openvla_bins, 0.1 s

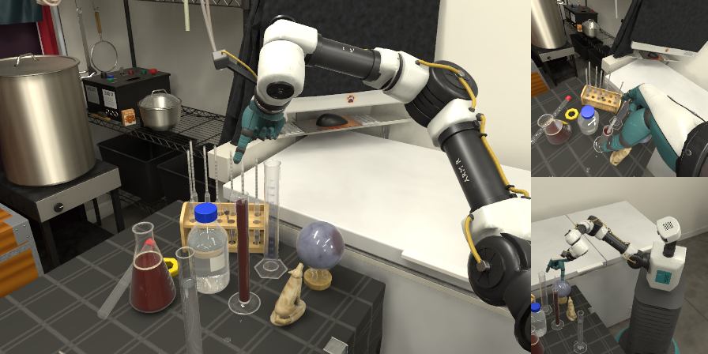R -43 -62 851, -37 80 47, 17 -44 88, 64, tips 15 -7 124, 15 100 126, 6 43 73, -10 40 65, -21 39 59. Camera 744, 0 -89 -45

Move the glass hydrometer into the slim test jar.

130 117 121 128 128 128 189 128 128 128 128 128 128 128 128 128 128 128 128 128 128 128
